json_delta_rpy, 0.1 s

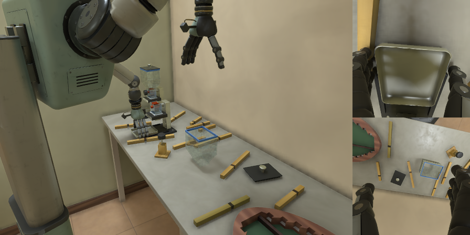R 453 -173 1301, 0 0 -100, 0 100 0, 126, tips 0 -75 145, 23 74 147, 0 74 147, -23 74 147. L 553 420 816, 1 -2 -100, 26 96 -2, 126, tips 0 76 145, 23 -73 147, 0 -74 147, -23 -74 146. Base. Camera -201 -725 1441, 63 68 -38, 72 -69 -4

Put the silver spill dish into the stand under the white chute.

{"left": {"position": {"x": -9.7, "y": 2.7, "z": 1.2}}}
